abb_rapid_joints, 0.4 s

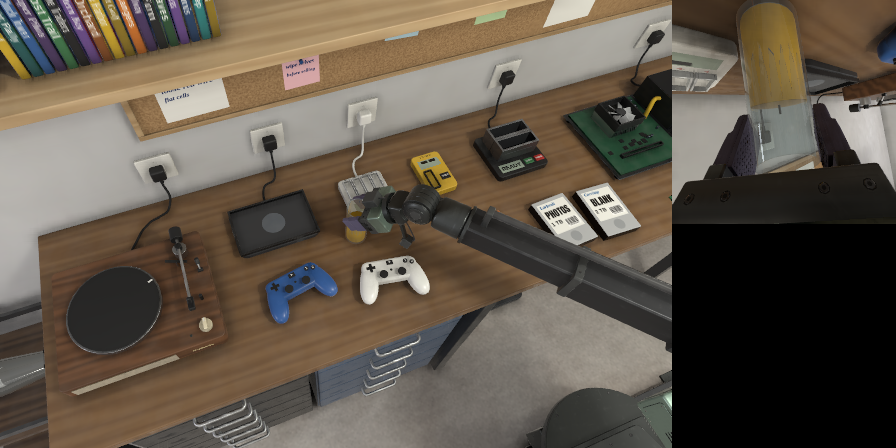R joints -41 191 191 8 -40 -10, 737 616 102, 52 57 -64, -74 67 0, 55. Torso joints 549. Base. Camera 206 879 1018, 48 -19 -85, -35 -94 2
MoveAbsJ [-40.9,191.3,191.3,8.0,-40.3,-10.4], vmax, fine, tool0;
g_MoveTo 55.3;
Set_torso [548.7];
Set_base [0.0,0.0,0.0];

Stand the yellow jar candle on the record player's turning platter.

g_MoveTo 44.1;
Set_torso [557.7];
